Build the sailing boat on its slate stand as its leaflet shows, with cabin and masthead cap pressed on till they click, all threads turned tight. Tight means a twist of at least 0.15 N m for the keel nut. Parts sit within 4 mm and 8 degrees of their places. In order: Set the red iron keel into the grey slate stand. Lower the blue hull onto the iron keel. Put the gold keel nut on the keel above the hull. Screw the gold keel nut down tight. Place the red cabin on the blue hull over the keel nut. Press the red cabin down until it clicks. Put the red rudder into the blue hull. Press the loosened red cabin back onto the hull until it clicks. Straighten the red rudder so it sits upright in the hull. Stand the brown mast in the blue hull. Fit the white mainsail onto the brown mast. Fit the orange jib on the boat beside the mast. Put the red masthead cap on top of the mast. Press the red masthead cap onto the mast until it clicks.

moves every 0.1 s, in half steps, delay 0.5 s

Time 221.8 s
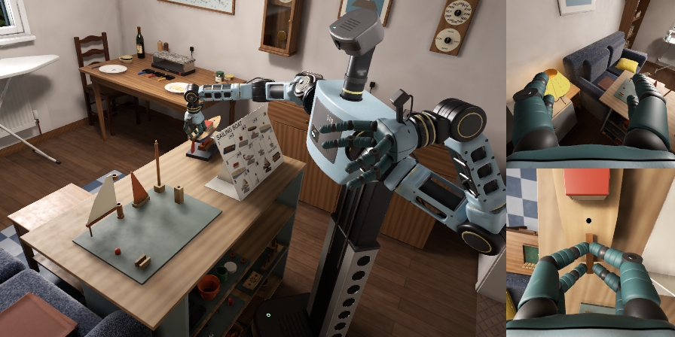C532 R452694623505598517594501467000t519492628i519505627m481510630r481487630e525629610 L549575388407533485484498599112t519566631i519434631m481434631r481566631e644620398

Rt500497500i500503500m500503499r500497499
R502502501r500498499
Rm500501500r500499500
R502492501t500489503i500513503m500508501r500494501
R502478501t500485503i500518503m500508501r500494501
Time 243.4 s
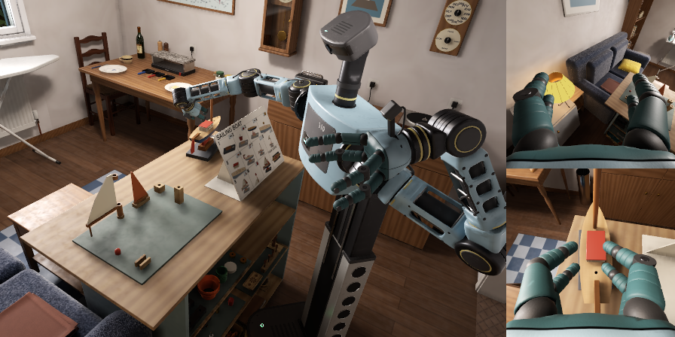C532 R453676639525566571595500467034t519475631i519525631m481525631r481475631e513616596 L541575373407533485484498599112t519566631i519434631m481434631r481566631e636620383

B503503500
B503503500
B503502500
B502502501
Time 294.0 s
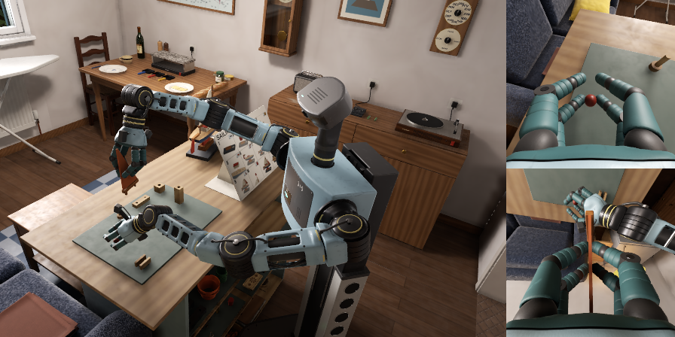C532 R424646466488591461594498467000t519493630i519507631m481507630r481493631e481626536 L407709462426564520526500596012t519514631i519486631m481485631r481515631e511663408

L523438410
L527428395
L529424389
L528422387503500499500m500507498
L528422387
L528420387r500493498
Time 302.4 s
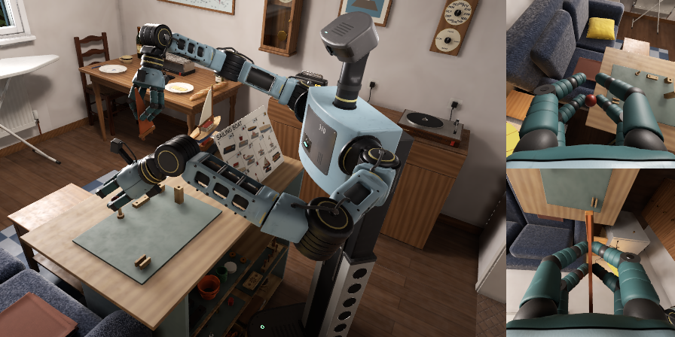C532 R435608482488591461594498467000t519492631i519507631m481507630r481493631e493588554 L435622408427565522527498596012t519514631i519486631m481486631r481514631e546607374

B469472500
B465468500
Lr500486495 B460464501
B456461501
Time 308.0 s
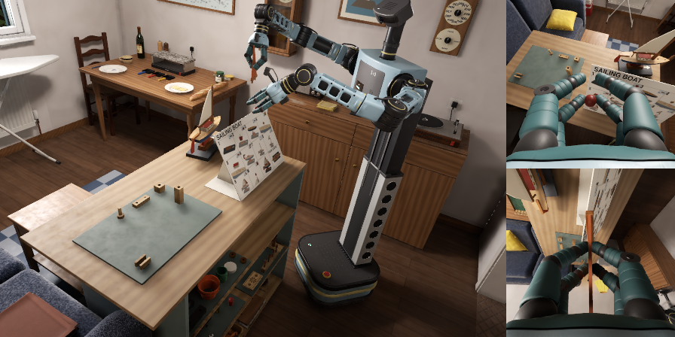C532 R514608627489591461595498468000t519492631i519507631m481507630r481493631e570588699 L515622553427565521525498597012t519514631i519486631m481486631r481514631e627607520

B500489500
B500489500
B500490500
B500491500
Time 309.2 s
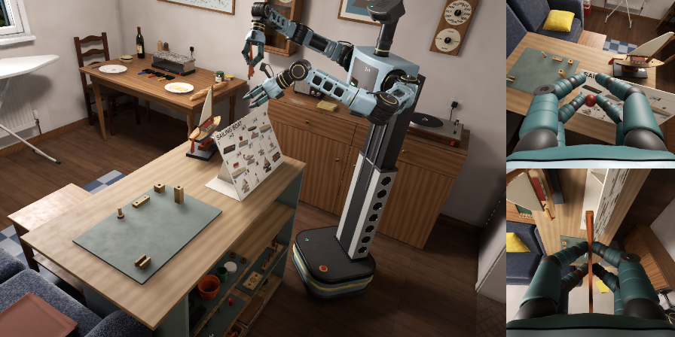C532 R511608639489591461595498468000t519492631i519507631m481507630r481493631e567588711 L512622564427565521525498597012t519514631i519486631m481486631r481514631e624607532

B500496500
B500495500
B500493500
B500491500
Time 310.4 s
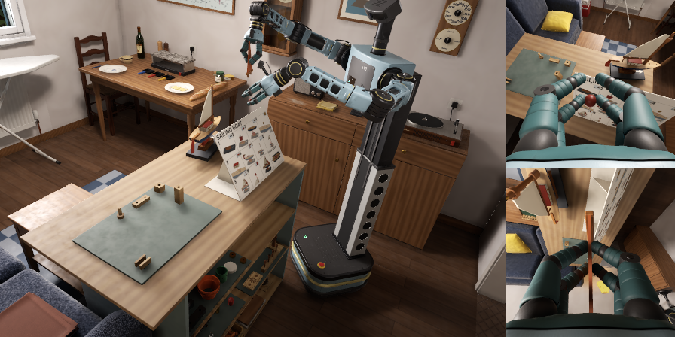C532 R509608646489591461595498468000t519492631i519507631m481507630r481493631e565588718 L510622571427565521525498597012t519514631i519486631m481486631r481514631e622607539

B500492500
B500494500
B500495500
hold
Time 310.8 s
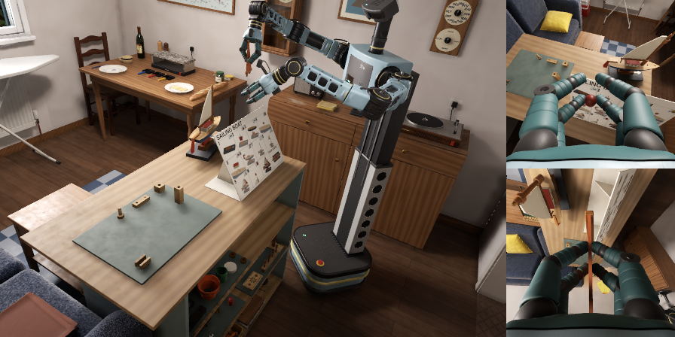C532 R508608649489591461595498468000t519492631i519507631m481507630r481493631e564588722 L509622575427565521525498597012t519514631i519486631m481486631r481514631e621607543

hold
B500499500
B500498500
B500496500
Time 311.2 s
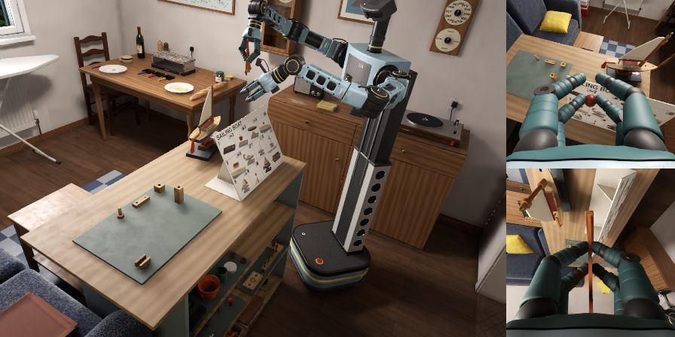C532 R507608652489591461595498468000t519492631i519507631m481507630r481493631e563588724 L508622578427565520525498597012t519514631i519486631m481486631r481514631e620607546

B500494500
Lr500483492 B500493500
Lm500516493 B500492500
B500491500
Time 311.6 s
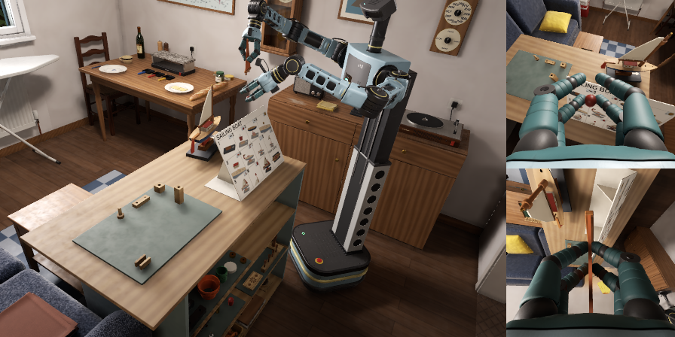C532 R507608652489591461595498468000t519492631i519507631m481507630r481493631e563588725 L508622578427565521525498597012t519514631i519486631m481486631r481514631e620607546

B500490500
B500490500
B500489500
B500489500
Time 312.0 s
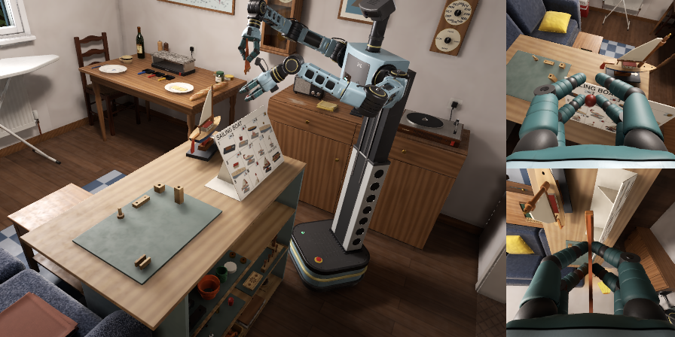C532 R506608655489591461595498468000t519492631i519507631m481507630r481493631e563588728 L507622581427565521525498597012t519514631i519486631m481486631r481514631e619607549

B499490500
B499491500
B500491500
B500492501
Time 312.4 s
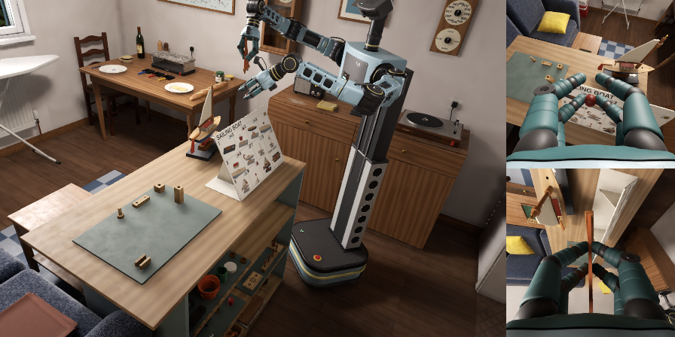C532 R505608659489591461595498468000t519492631i519507631m481507630r481493631e561588732 L506622585427565521525498597012t519514631i519486631m481486631r481514631e618607553

B500494500
Lm500517492 B500496500
hold
B500499500
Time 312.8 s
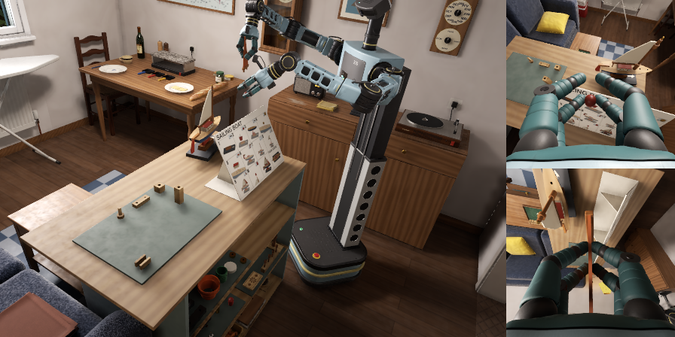C532 R504608664489591461595498468000t519492631i519507631m481507630r481493631e560588736 L505622589427565521525498597012t519514631i519486631m481486631r481514631e617607557

B500498500
B500495500
B500493500
B500491500
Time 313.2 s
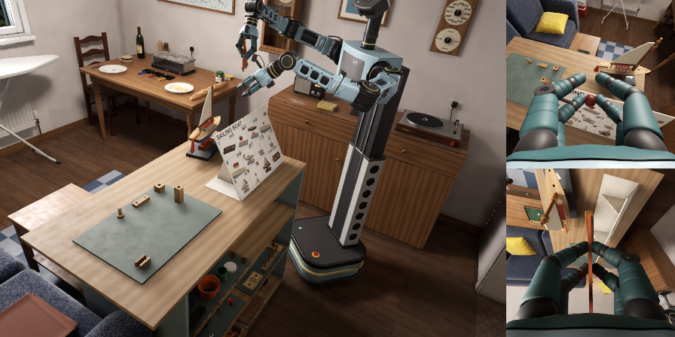C532 R504608665489591461595498468000t519492631i519507631m481507630r481493631e560588737 L504622591427565520525498597012t519514631i519486631m481486631r481514631e616607559

B500492500
B500493500
hold
Lm500517493 B503495500
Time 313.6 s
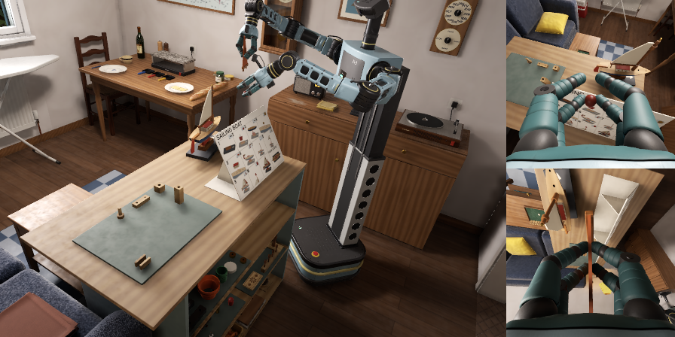C532 R504608666489591461595498468000t519492631i519507631m481507630r481493631e559588739 L504622592427565521525498597012t519514631i519486631m481486631r481514631e616607560

B511489501
B522478501
B532468501
B539460500
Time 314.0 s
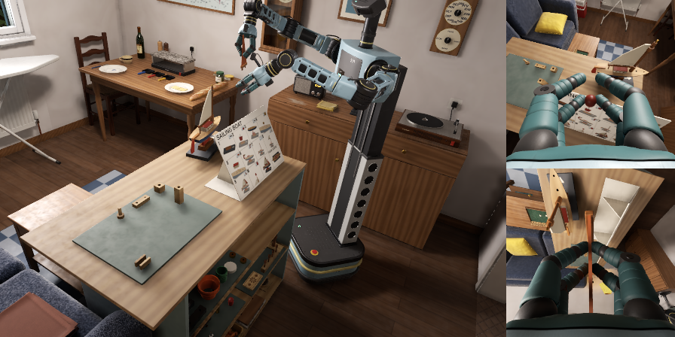C532 R502608670489591461595498468000t519492631i519507631m481507630r481493631e559588742 L503622596427565520525498597012t519514631i519486631m481486631r481514631e615607563

B543457501
B543456501
B541459502
B536465502
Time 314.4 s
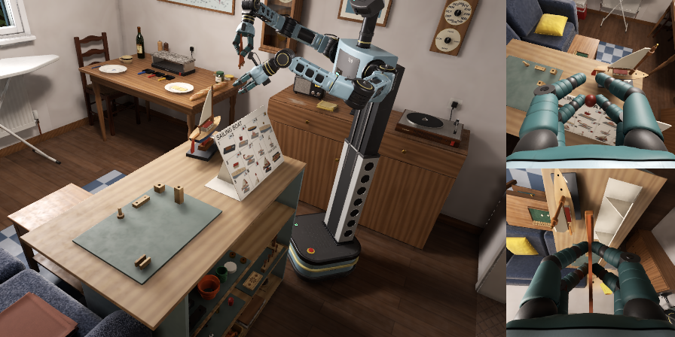C532 R495607673488591461595499469000t519492631i519507631m481507630r481493631e548588747 L496622598426564521525497597012t519514631i519486631m481486631r481514631e605607569

B528474501
B518483501
hold
hold
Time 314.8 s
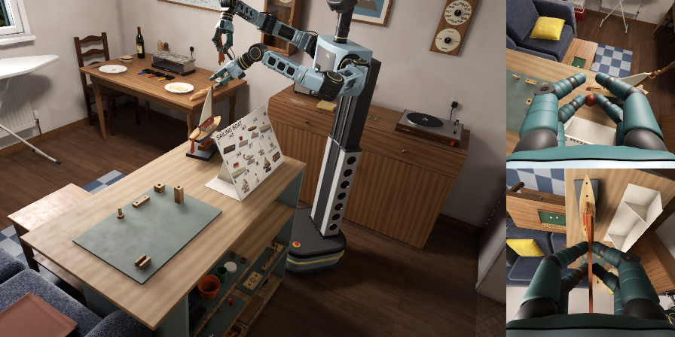C532 R470609688489591461595498469000t519492631i519507631m481507630r481493631e527588759 L471622613427565520525498597012t519514631i519486631m481486631r481514631e583607581

hold
hold
hold
hold
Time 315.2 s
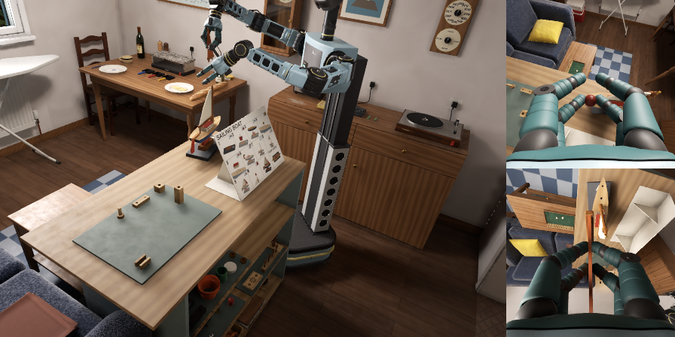C532 R459609693489591461595498469000t519492631i519507631m481507630r481493631e516588765 L461623618427565520525498597012t519514631i519486631m481486631r481514631e573607587

hold
hold
hold
hold
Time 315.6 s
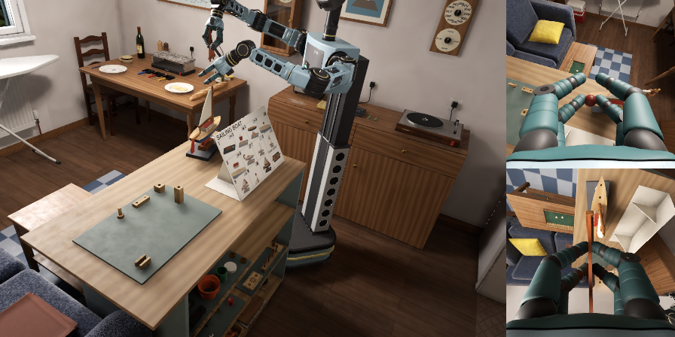C532 R462608691489591461595498469000t519492631i519507631m481507630r481493631e516588764 L463622617426565520525498597012t519514631i519486631m481486631r481514631e574607586

hold
hold
hold
hold
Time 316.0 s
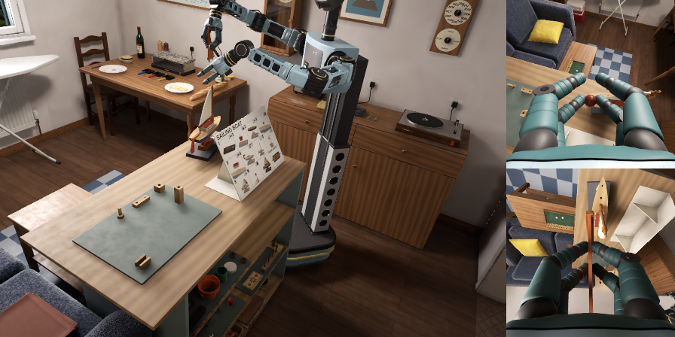C532 R461608692489591461595498469000t519492631i519507631m481507630r481493631e516588764 L462622618426565520525498597012t519514631i519486631m481486631r481514631e573607587

R506518500
R508540495
R514572486
R518596481
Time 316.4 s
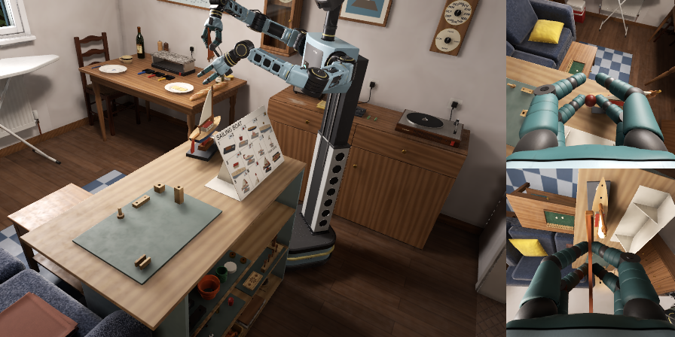C532 R461608692489591461595498469000t519492631i519507631m481507630r481493631e516588764 L462622617426565520525498597012t519514631i519486631m481486631r481514631e573607587

R522612476497502501500
R523620474
R522624476
R522626476498502499500
R521626478
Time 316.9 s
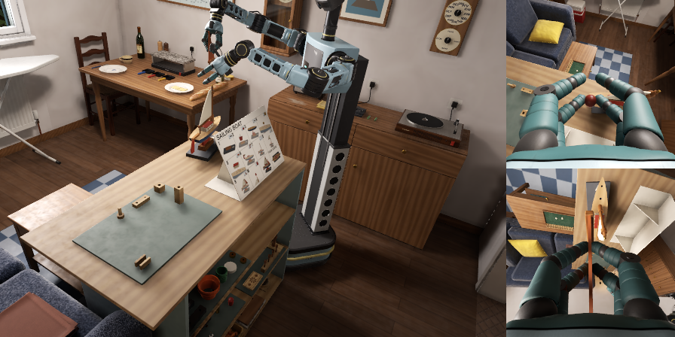C532 R462615690489591461595498469000t519492631i519507631m481507630r481493631e516593767 L462622617426565520525498597012t519514631i519486631m481486631r481514631e573607587

R521626478
R521626478499502502500 Lm500518493
R520626480
R517624483
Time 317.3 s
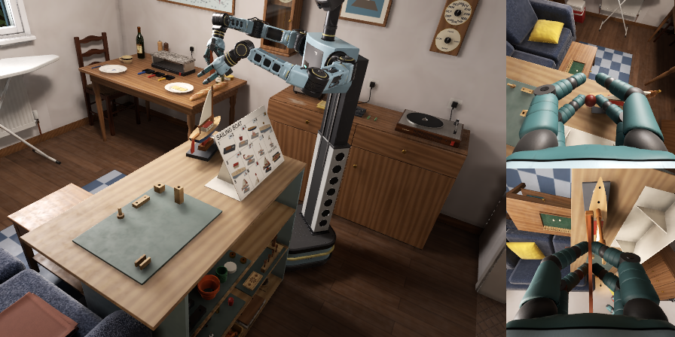C532 R465635685488591460595499468000t519492631i519507631m481507630r481493631e515601770 L462622617426565520525498597012t519514631i519486631m481486631r481514631e573607587

R516616487
R512596492
R508572495
R504542500
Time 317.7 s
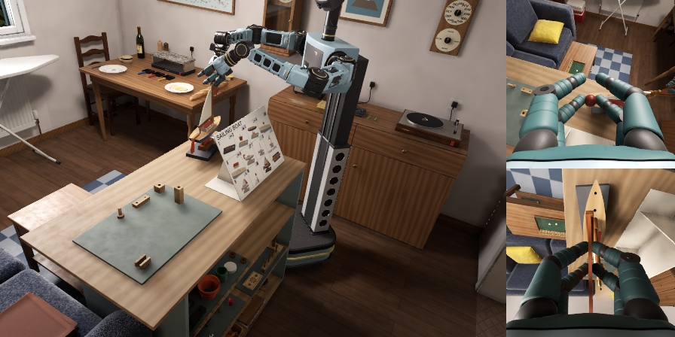C532 R468656681487591460594499467000t519492631i519507631m481507630r481493631e514610769 L462622617426565520525498597012t519514631i519486631m481486631r481514631e573607587

hold
R501506503
hold
R501500503 Lm500518492
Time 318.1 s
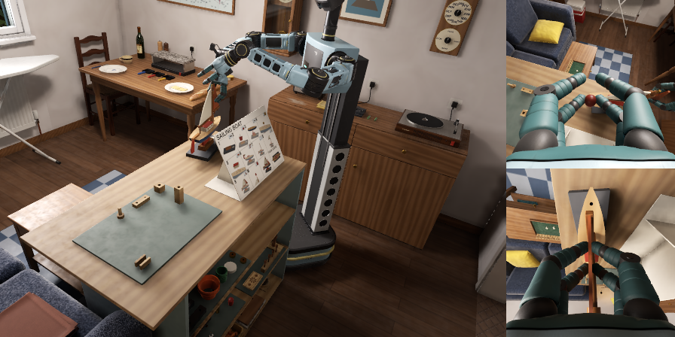C532 R471674679487591460594499467000t519492631i519507631m481507630r481493631e515617767 L462622617426565520525498597012t519514631i519486631m481486631r481514631e573607587

hold
hold
hold
R500498506
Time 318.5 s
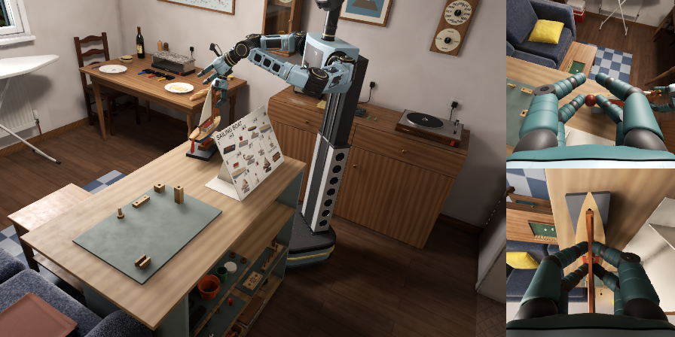C532 R471678678487591460594499467000t519492631i519507631m481507630r481493631e515618767 L462622617426565520525498597012t519514631i519486631m481486631r481514631e573607587

R497498507
hold
hold
hold
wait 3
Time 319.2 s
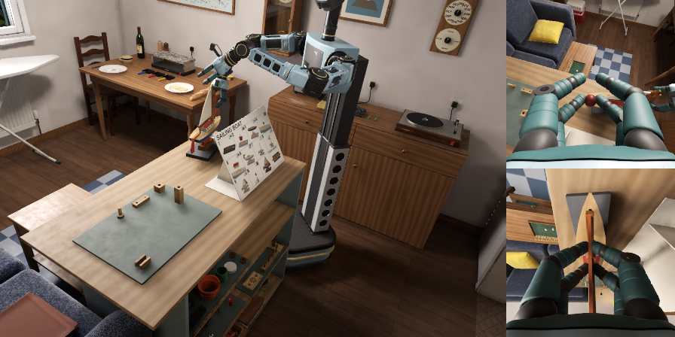C532 R470678679487591460594499467000t519492631i519507631m481507630r481493631e515618767 L462622617426565520525498597012t519514631i519486631m481486631r481514631e573607587

hold
R504506500498502499500e499494497 Lm500518491
R505510498499502502500
R505514498
R504514501
R501514503
R501516503 Lm500517492
R501522503t500512495r500524485
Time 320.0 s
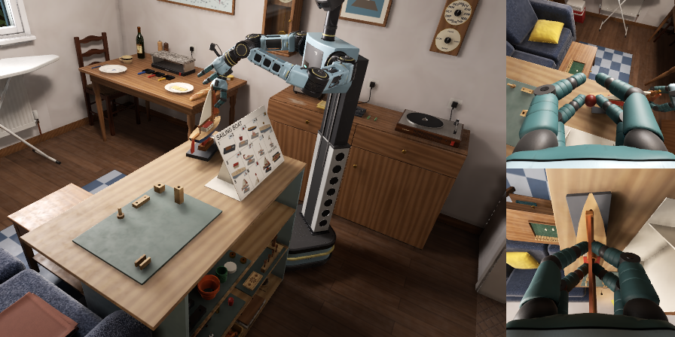C532 R471679678486591460594499466000t519492631i519507631m481507630r481493631e515617767 L462622617426565520525498597012t519514631i519486631m481486631r481514631e573607587

R503524503
R501518503
hold
Lm500517493
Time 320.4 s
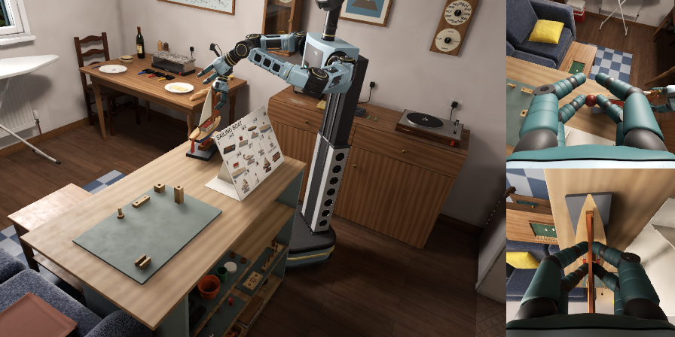C532 R471681678486591460594500466000t519492631i519507631m481507630r481493631e515618767 L462622617426565520525498597012t519514631i519486631m481486631r481514631e573607587

hold
hold
hold
Lr500482492
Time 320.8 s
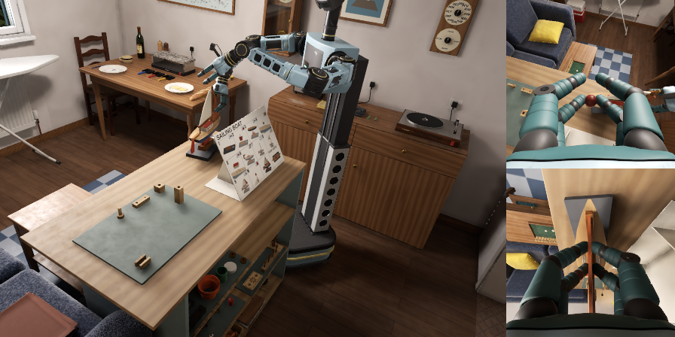C532 R471684678486591460594500466000t519492631i519506631m481507630r481493631e515619766 L462622617426565520525498597012t519514631i519486631m481486631r481514631e573607587

hold
hold
hold
Lm500517493
hold
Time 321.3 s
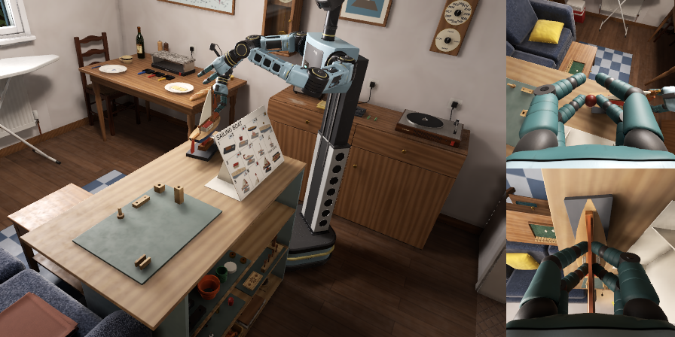C532 R471684678486591460594500466000t519492631i519506631m481507630r481493631e515619766 L462622617426565520525498597012t519514631i519486631m481486631r481514631e573607587

hold
Rt500508496i500485492m500485492r500516491
Rt500502499i500496498m500496498r500504498
Rt500498500i500502500m500501500r500498500
Rt500497500i500504500m500503500r500497500
Rt500495500i500506500m500505500r500494500
Rt500495500i500506500m500506500r500494500
Rt500497500m500504500
Rr500498500
R502494505t500493500i500508500m500508500r500492500
R505480510m500507501
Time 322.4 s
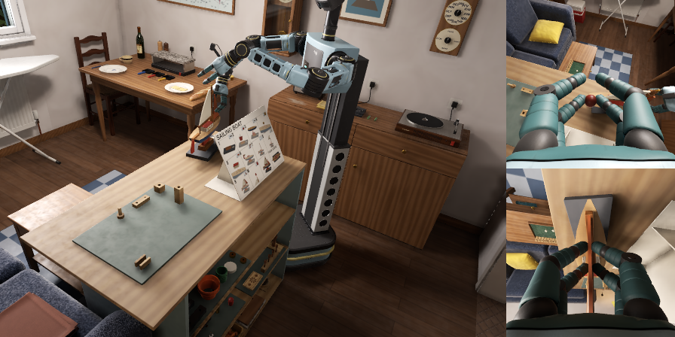C532 R471684678486591460594500466004t519489631i519510631m481510630r481490631e515619766 L462622617426565520525498597012t519514631i519486631m481486631r481514631e573607587

R507464520t500494500
R510446530
R514436542 Lr500481492
R520432555m500501500
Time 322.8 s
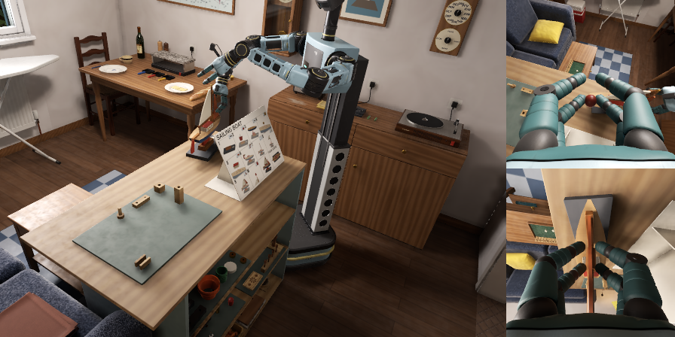C532 R471684678486591460594500466014t519485631i519515631m481515630r481485631e515619766 L462622617426565520525498597012t519514631i519486631m481486631r481514631e573607587

R525436569
R530440584 Lm500517493
R533446594
R535448599
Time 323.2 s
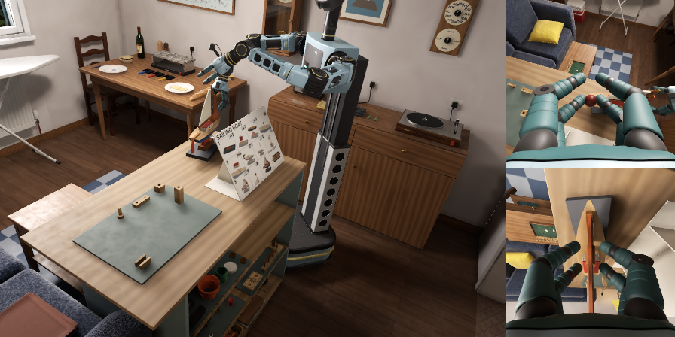C532 R472678681486591460594500466027t519478631i519521631m481521631r481478631e516616772 L462622617426565520525498597012t519514631i519486631m481486631r481514631e573607587

R533456594501500498500
R528464579
R521474557 Lr500482492
R511486534
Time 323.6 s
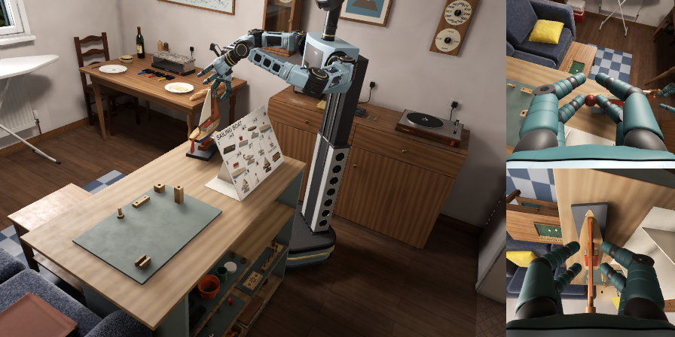C532 R476668692485590460594500465028t519478631i519522631m481522631r481478631e520612784 L462622617426565520525498597012t519514631i519486631m481486631r481514631e573607587

hold
hold
hold
R501500503
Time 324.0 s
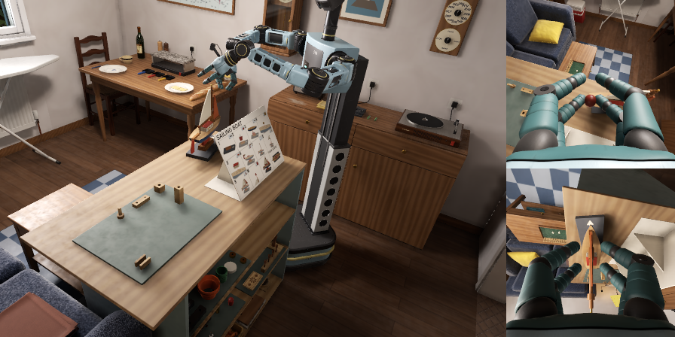C532 R481661706485590460594500465028t519478631i519522631m481522631r481478631e527610796 L462622618426565520525498597012t519514631i519486631m481486631r481514631e573607587

hold
L501498520m500518493
L502500539500502500500
L503502572501504498500
